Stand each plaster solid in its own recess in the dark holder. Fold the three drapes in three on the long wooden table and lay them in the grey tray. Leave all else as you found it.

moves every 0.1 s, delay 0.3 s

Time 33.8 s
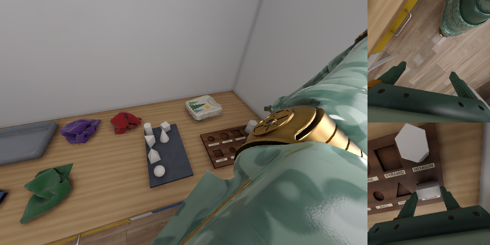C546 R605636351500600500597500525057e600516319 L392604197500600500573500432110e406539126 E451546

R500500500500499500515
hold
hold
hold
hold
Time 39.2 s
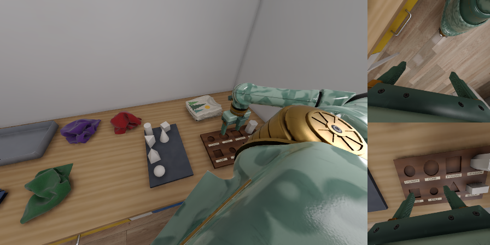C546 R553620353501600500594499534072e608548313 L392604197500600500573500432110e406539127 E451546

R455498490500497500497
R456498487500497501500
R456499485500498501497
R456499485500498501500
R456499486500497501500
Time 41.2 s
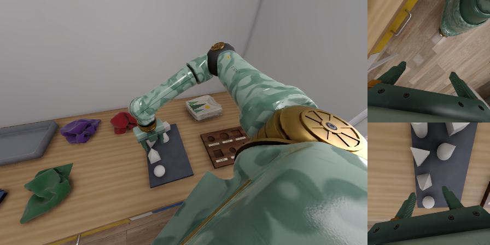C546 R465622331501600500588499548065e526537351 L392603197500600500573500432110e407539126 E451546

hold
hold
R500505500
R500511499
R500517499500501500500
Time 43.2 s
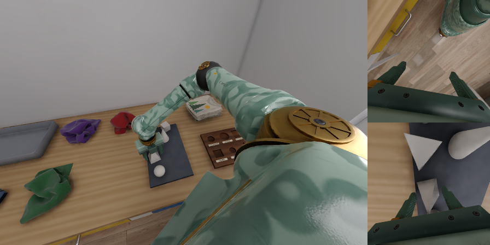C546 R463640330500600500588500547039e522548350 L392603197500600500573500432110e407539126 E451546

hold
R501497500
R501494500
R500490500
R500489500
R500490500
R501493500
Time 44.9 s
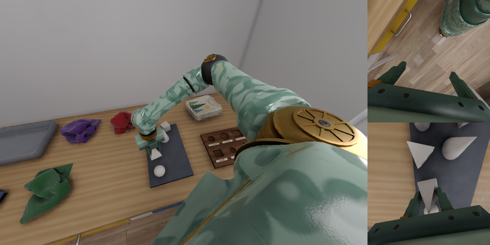C546 R467631332500600500588500547039e528542352 L392604197500600500573500432110e407539126 E451546

R542498516500503499500
R542499516500503499500
R542500516500503500500
R543500515500503500500
R542500515500503500500
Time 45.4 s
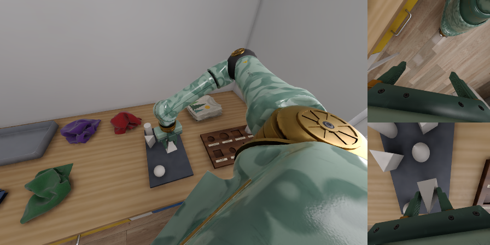C546 R488629340500600500590500543039e551540352 L392604197500600500573500432110e407539126 E451546

R542499516500503500500
R542499515500503499500
R543499514500503499500
R543499513
R543499513500503500500
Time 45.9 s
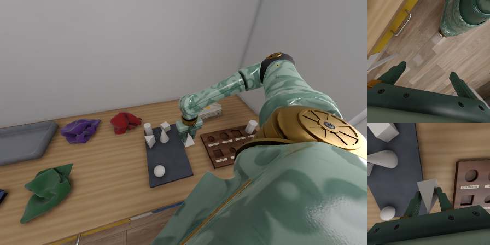C546 R510629348499600500592501538039e575541344 L392604197500600500573500432110e407539126 E451546

R543499513500503500500
R543499513500503499500
R543499513500503499500
R543500513501503500500
R543500513501503500500
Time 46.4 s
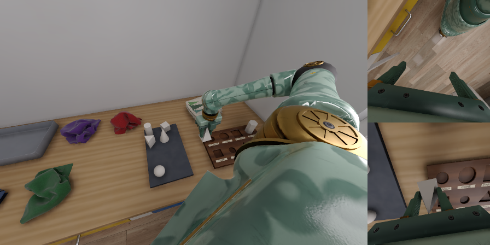C546 R533629355499600500594501534039e594543331 L392604197500600500573500432110e406539126 E451546

R543499513500503499500
R543499513500503499500e516502478
R543499513500503500500e514503479
R543499513500503500500e511503482
R542500512500503499500e508502486
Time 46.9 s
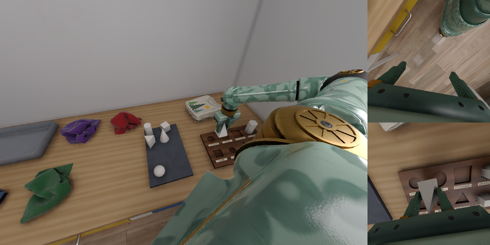C546 R556628361500600500596500528039e605543318 L392604197500600500573500432110e407539126 E451546

R537503511e506503489
R530505510501501500500
R520507506
R512508503
R505505501500500499500
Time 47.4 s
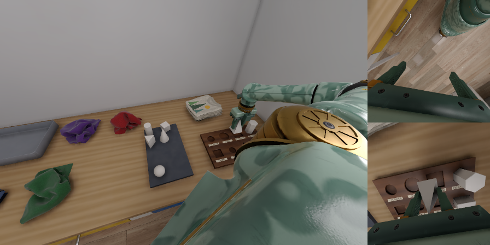C546 R576629367500600500597501525039e609544310 L392603197500600500573500432110e407539126 E451546

R501501501
hold
hold
R500501500
R500503500
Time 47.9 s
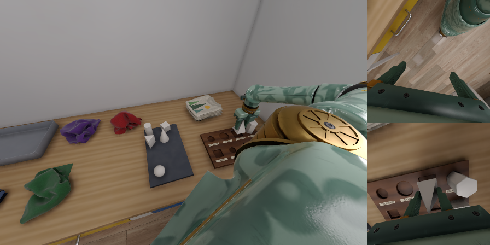C546 R579632368500600500597500524039e609544311 L392603197500600500573500432110e407539126 E451546

R500504500500501500500
R500504500
R500504500
R500504500
R500504499
R500504499
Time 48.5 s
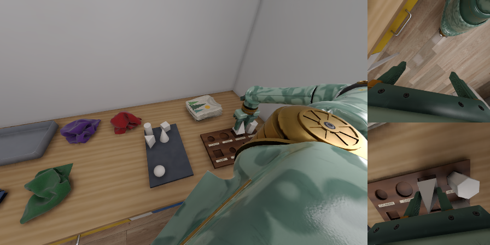C546 R579634368500600500597500524039e609545312 L392603197500600500573500432110e407539126 E451546

R500504500
R500504500
R500503500
R500503500
R500503500
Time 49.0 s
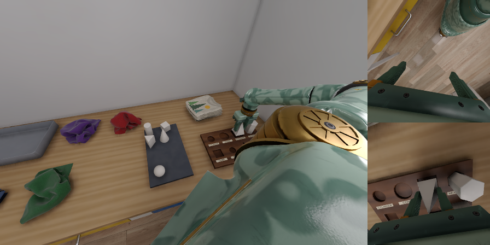C546 R579636368500600500597500523039e608545313 L392603197500600500573500432110e407539126 E451546

R500503500
R500502500e501503499
R500502499
R500502499
R500502500
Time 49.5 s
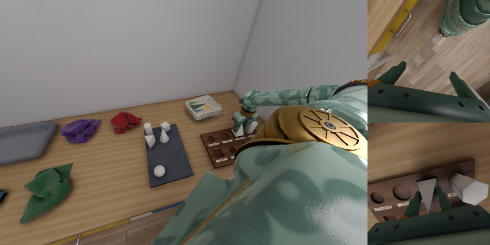C546 R579638368500600500597500524039e608545314 L392603197500600500573500432110e407539126 E451546

R500502500
R500502500
R500502500
R500503500
hold
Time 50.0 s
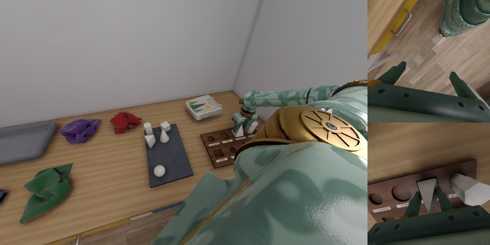C546 R579639368500600500597500524039e607546314 L392603197500600500573500432110e407539126 E451546

R501503499
R500499499
R500497499
hold
hold
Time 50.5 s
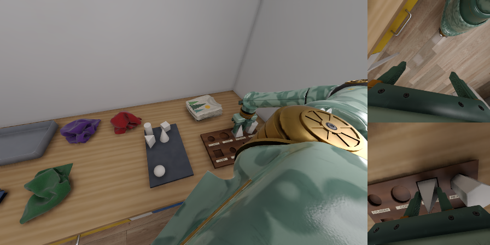C546 R579641368500600500597500524039e607546314 L392603197500600500573500432110e407539126 E451546

hold
hold
R501500499500500500517
hold
hold
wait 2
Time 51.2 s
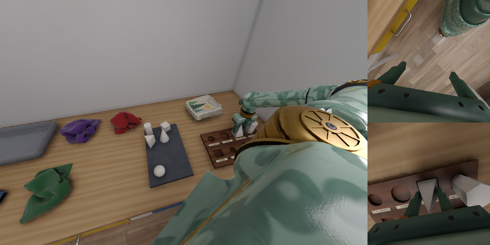C546 R579640368500600500597500524056e607546314 L392603197500600500573500432110e407539126 E451546

hold
R500490500
R500480500
R500468500
R498462499e507493488
R490464498500499500500e505494491
R479473496500498500500e501496498
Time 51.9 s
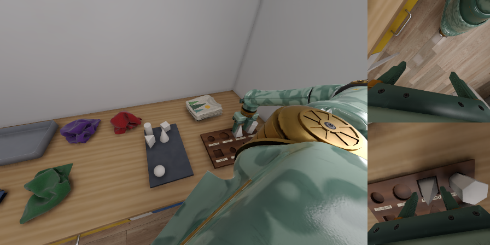C546 R579634368500600500597500524056e609544311 L392603197500600500573500432110e407539126 E451546

R467483493499497500500
R459489491499496500500
R457492490500496500500
R457494489500496501500
R456496488500496501500
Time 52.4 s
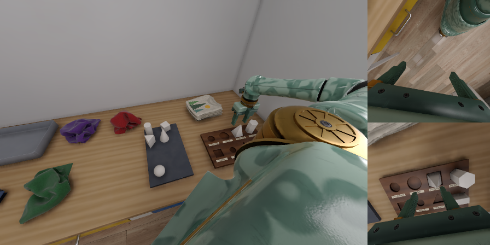C546 R569619366500600500596500527056e609540311 L393603197500600500573500432110e407539126 E451546

R456498488499496500500e486502522
R456499488499496500500
R457498488500496500500
R457499487500496501500
R457499488500496501500
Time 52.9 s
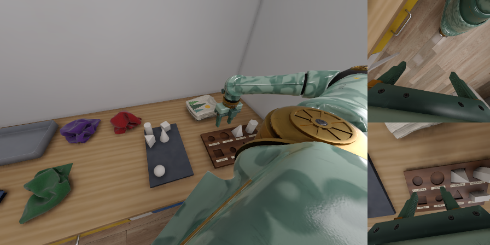C546 R546618360500600500594500534056e602540323 L393603197500600500573500432110e407539126 E451546

R457499488500496500500
R457499487500496500500
R456498487500496501500
R457498488500496501500
R457499488500496500500
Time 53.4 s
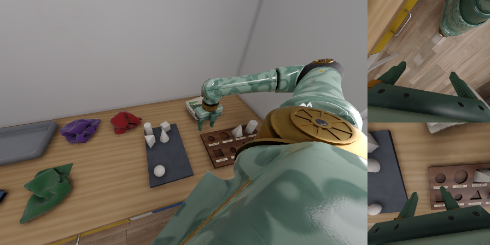C546 R523617354500600500591500540056e588541336 L392603197500600500573500432110e407539126 E451546

R457499488500496500500e460500520
R457499488500496500500e459498518
R457498488500496501500e457497515
R457499490500496501500
R457499495500496501503
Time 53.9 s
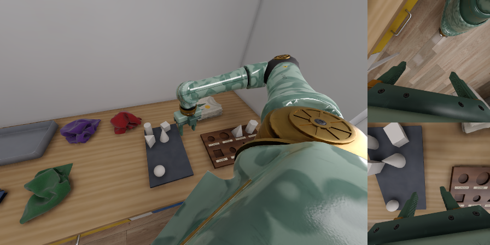C546 R500617348500600500588500547056e567542348 L392603197500600500573500432110e407539126 E451546

R457501502500496500500
R457502508500496500500
R457504510500496500500
R458505511500496501500
R464508510
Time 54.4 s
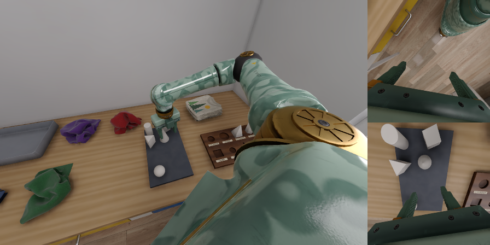C546 R477617346500600500585500553059e544542352 L392603197500600500573500432110e407539126 E451546

R470510508
R478510506
R485508505
R493504503
hold
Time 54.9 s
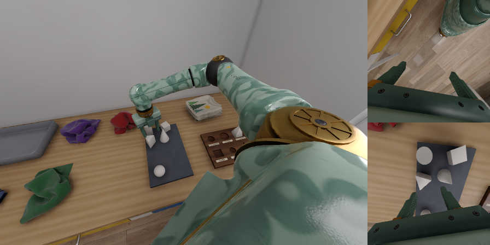C546 R458621350500600499582500557059e526546351 L392603197500600500573500432110e407539126 E451546

hold
hold
hold
R503504501
R505510501
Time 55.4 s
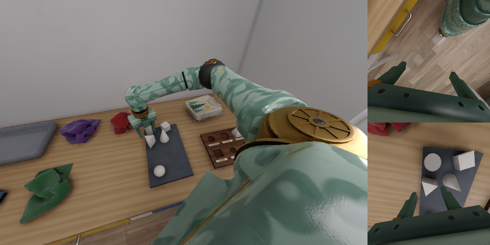C546 R455623351500600500582500557059e524547350 L392603197500600500573500432110e407539126 E451546

R505516501
R504520500
R502523500
R501524500
R500521500
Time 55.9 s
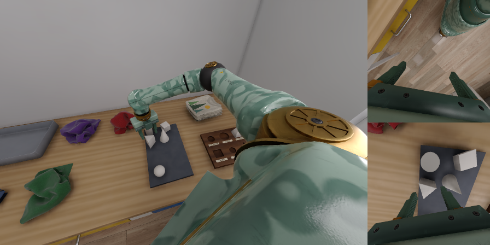C546 R457629352500600500582500557059e525550350 L392603197500600500573500432110e407539126 E451546

R500517499
R500513500
R501509500
R500504500
R500501500
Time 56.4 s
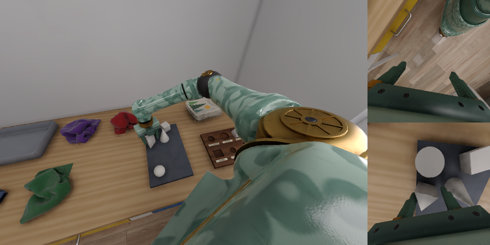C546 R457640352500600500582500557059e523556349 L392603197500600500573500432110e407539126 E451546

hold
R501499499500500500475
hold
R500499500
hold
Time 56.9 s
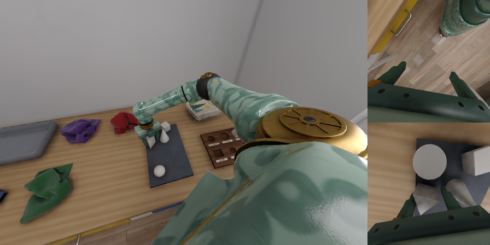C546 R457641352500600500582500557045e523557348 L392603197500600500573500432110e407539126 E451546

hold
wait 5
R501490499
R502480498
R507474492e509481506
R515474484500501499500e515479507
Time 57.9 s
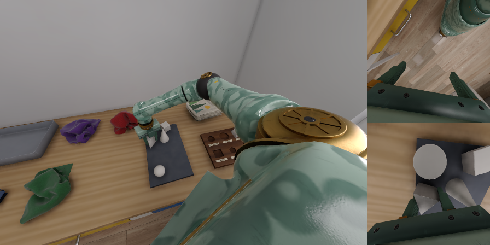C546 R457639352500600500582500557043e523556349 L392603197500600500573500432110e407539126 E451546

R523480476500504499500e520485506
R528489471500507500500
R532496471499509500500
R535499476499509500500
R539500488499509499500
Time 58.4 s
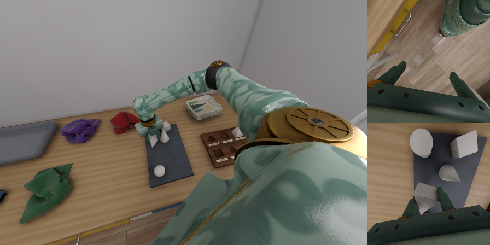C546 R465628343500600501585500552043e532548352 L393603197500600500573500432110e407539126 E451546

R543500499499509499500
R545500506500509500500
R545500508500509500500
R545499509500509499500
R544499509500509499500
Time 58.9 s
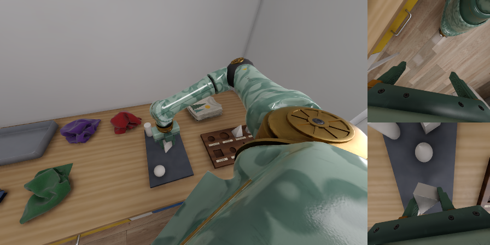C546 R486628338499600500593500538043e552546351 L393603197500600500573500432110e407539126 E451546

R544499508500509500500
R545500506500509500500
R546500504500509500500
R546499503500509499500
R545499502500509499500
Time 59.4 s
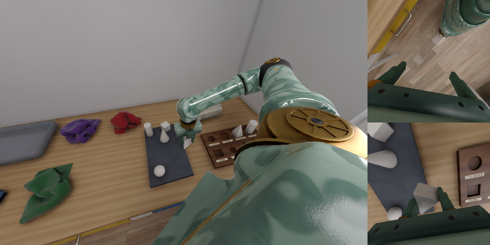C546 R509628342499600501598500522043e576544344 L392603197500600500573500432110e407539126 E451546

R545499502500509500500
R545500502500509500500
R545499502500509500500e533493466
R545499502500509500500e529494465
R545499502500509500500e527493464
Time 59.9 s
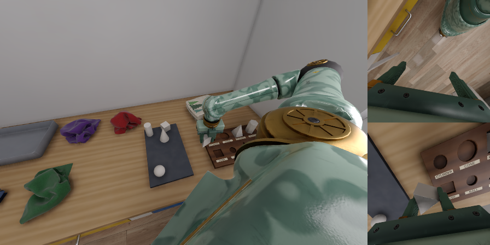C546 R533628343500600501600500506043e596540329 L392603197500600500573500432110e407539126 E451546

R546500502500509499500e523493465
R546500501500509499500e519494466
R545500501500509500500e517494466
R545499501500509500500e514493468
R546499501500509499500e512495469
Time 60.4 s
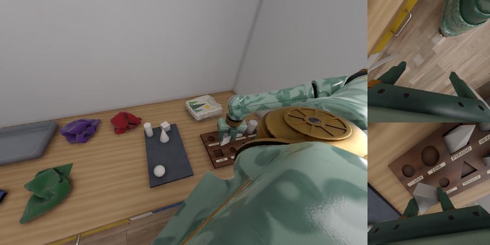C546 R557628344500600500599500489043e610537310 L393603197500600500573500432110e407539126 E451546

R545500500500508499500
R539502500500506500500
R532504500500504500500
R522506500
R513507500e502505494
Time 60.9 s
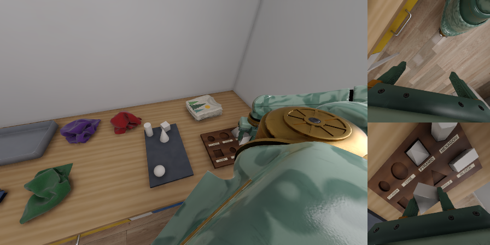C546 R580628344500600500597500475043e616534295 L392603197500600500573500432110e407539126 E451546

R505505500
hold
R500499500
hold
R500500500
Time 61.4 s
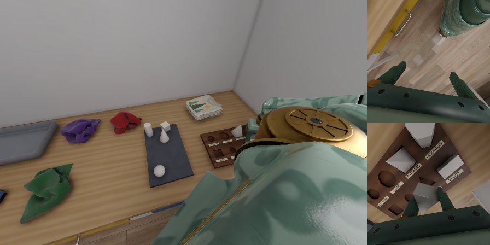C546 R587631344500600500596500473043e616535292 L392603197500600500573500432110e407539126 E451546

R500502500500501500500
R500503501
R500504501
R499505500
R499505499
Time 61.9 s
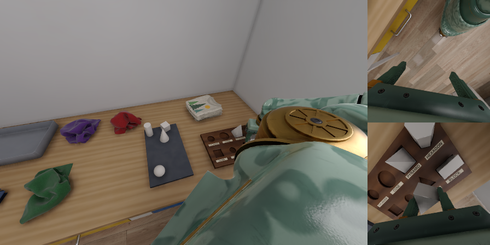C546 R587632344500600500596500472043e616536293 L392603197500600500573500432110e407539126 E451546

R500504500
R500504500
R500505500
R500505500500501500500
R500504500
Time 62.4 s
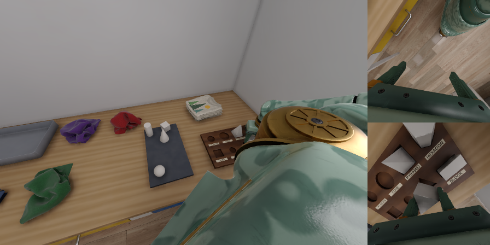C546 R587635344500600500596500473043e616537294 L392603197500600500573500432110e407539126 E451546

R500503500
R500503500
R500503500
R500503500
R500502500
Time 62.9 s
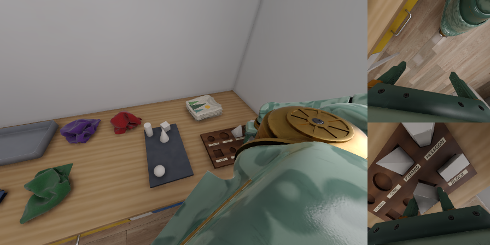C546 R587637344500600500596500472043e616538295 L392603197500600500573500432110e407539126 E451546

R500502499
R500502499
R500503500
R500503500e500504500
R500502500e501505497
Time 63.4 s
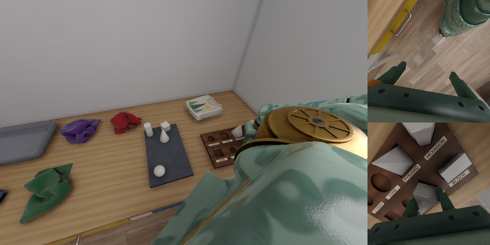C546 R587639344500600500596500472043e615538296 L392603197500600500573500432110e407539126 E451546

R501502500e500502500
R501502500e500502500
R500502499e500501500
R500502499
R500499500
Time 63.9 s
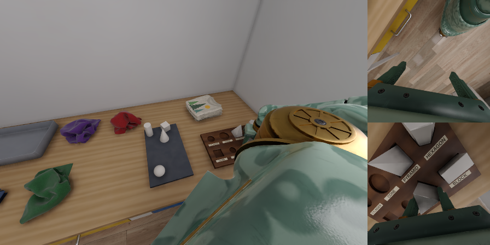C546 R587640344500600500596500472043e615540296 L392603197500600500573500432110e407539126 E451546

hold
hold
R500500499
hold
hold
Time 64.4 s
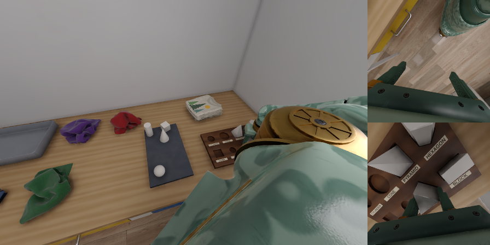C546 R587640344500600500596500472043e615540296 L392603197500600500573500432110e407539126 E451546

R500500500500500500511
hold
hold
R500500499
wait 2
R500498500
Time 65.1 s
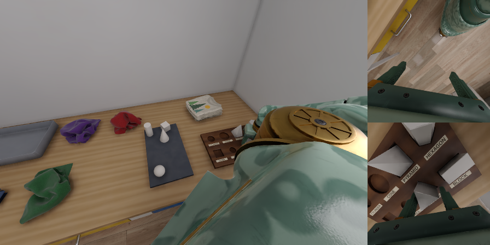C546 R587640344500600500596500472054e615540296 L392603197500600500573500432110e407539126 E451546

R500491500
R500481500
R496472500500499501500e502488491
R489468499500498500500e502487491
R477473498500495500500e499489501
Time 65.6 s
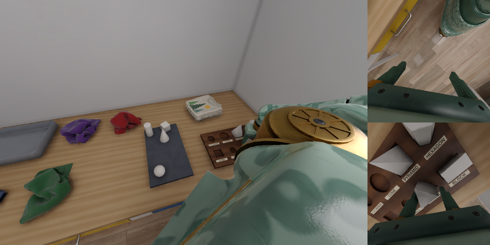C546 R587636344500600500596500472054e616537295 L392603197500600500573500432110e407539126 E451546

R466481497500491500500e497494510
R459487498499489500500e495498519
R457489500499489500500e492501525
R456492504500490501500e489503530
R456494507500490501500e487505533
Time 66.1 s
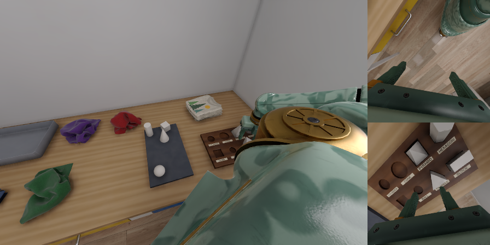C546 R573624344500600500599500483054e615533297 L392603197500600500573500432110e407539126 E451546

R456495508500490500500e483506537
R457496508500489500500e481509536
R457496509500489500500
R457496509500490501500
R456496508500490501500
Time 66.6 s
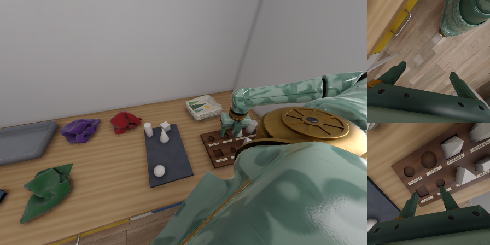C546 R550621347500600500600500502054e607536314 L392603197500600500573500432110e407539126 E451546

R456496508500490500500
R456496508500489500500
R456497508500489500503
R456497507500490500500
R457498506500490501505
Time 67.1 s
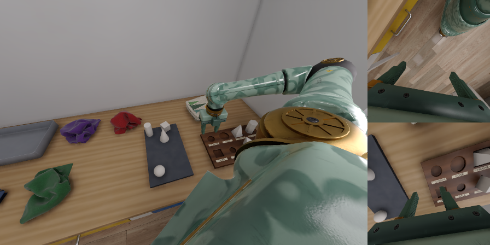C546 R527619351500600500598500521054e592540332 L392603197500600500573500432110e407539126 E451546

R456498506501490501500
R456498506501490500500
R456497506500490500500e459503518
R456497507500489501503e459501515
R456498507500489501500
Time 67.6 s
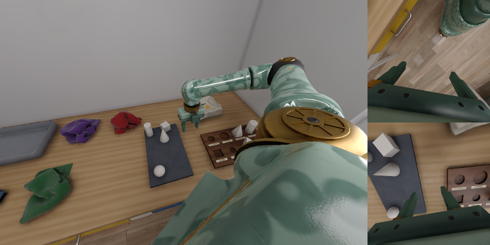C546 R504618355500600500592500539059e573544345 L392603197500600500573500432110e407539126 E451546

R458501506500491500500
R462503505501494500500
R468505504
R477505503
R484505503
